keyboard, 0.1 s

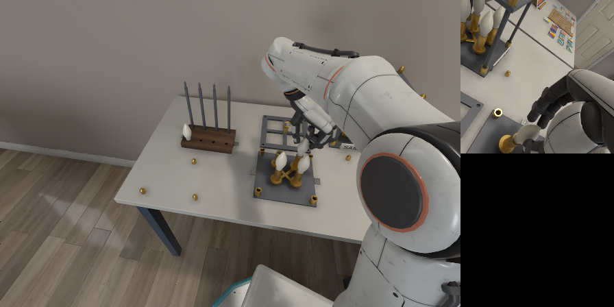R 251 495 481, -4 100 0, 97 4 -24, 29, tips 21 41 176, 33 92 178, 9 91 178, -15 58 86, -31 57 78. Base. Head 27 49. Camera 1487, 0 76 65, 100 0 0

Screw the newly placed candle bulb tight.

> a1 r1 q10 j1 ring 0 0 2 little 0 0 2
